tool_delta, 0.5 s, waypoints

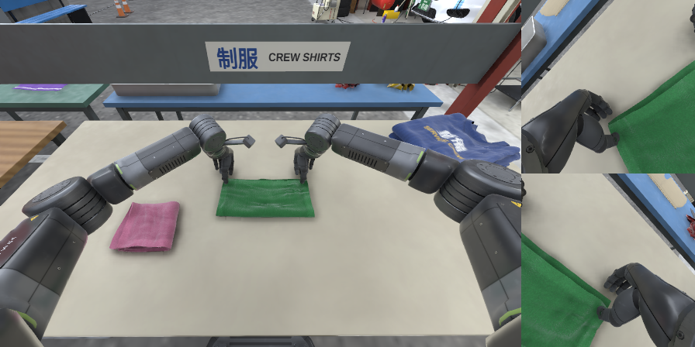R 137 527 455, 2 96 -27, -7 27 96, 37, tips 15 21 124, 21 73 126, 4 73 125, -12 73 121, -27 76 109. L -113 527 454, -2 96 -27, -6 -27 -96, 37, tips 15 -21 124, 21 -73 126, 4 -73 125, -13 -73 121, -27 -75 109. Base. Head 0 45. Camera 1355, 0 75 66, 100 0 0

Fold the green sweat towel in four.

R499510481488500500499t500499500i500500500m500500500r500500500 L499489481512500500499t500500500i500499500m500500500r500500500l500500500 B500500500
